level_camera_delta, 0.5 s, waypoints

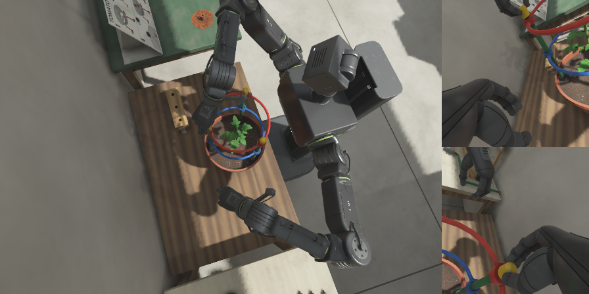R -45 780 260, 0 100 0, -54 0 -84, 13, tips 13 25 104, 19 50 105, 6 51 105, -8 36 47, -18 35 42. L 28 846 39, 0 100 1, 84 0 -54, 32, tips 13 -17 104, 20 -62 106, 5 -61 105, -8 -34 56, -18 -33 50. Base. Camera 1267, -1 97 24, 100 1 0

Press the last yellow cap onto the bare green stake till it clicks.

R501496501500500500487t503527488i498486494m499488494r500500500l500500500 L501499500500500500500t500500500m499500500r500500499l501500499 B500500500
